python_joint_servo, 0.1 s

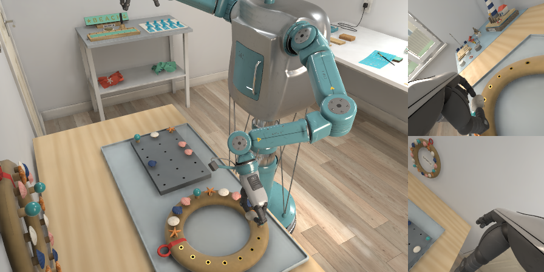R joints 114 33 -59 95 75 -111 55, 489 -170 535, 0 0 -100, 100 0 0, 96, tips 15 -12 123, 21 106 124, 4 106 125. L joints 46 65 -57 93 36 -97 119, 430 523 89, 0 2 -100, 5 -100 -2, 17, tips 17 -24 106, 18 -68 108, 7 -44 65. Torso joints 353. Base. Camera 838 1033 820, -37 -73 -57, -89 45 0
right.servo_j([1.983, 0.571, -1.029, 1.651, 1.305, -1.941, 0.952])
right.gripper.move(0.096)
right.move_thumb(0.015, -0.012, 0.123)
right.move_index(0.021, 0.106, 0.124)
right.move_middle(0.004, 0.106, 0.125)
left.servo_j([0.796, 1.129, -0.989, 1.627, 0.636, -1.692, 2.079])
left.gripper.move(0.017)
left.move_thumb(0.017, -0.024, 0.106)
left.move_index(0.018, -0.068, 0.108)
left.move_middle(0.007, -0.044, 0.065)
torso.move(0.353)
base.move(0.000, 0.000, 0.000)

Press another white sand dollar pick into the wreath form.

left.servo_j([0.779, 1.122, -0.970, 1.512, 0.649, -1.652, 2.086])
left.gripper.move(0.013)
left.move_thumb(0.017, -0.025, 0.105)
left.move_index(0.017, -0.064, 0.106)
left.move_middle(0.007, -0.044, 0.066)
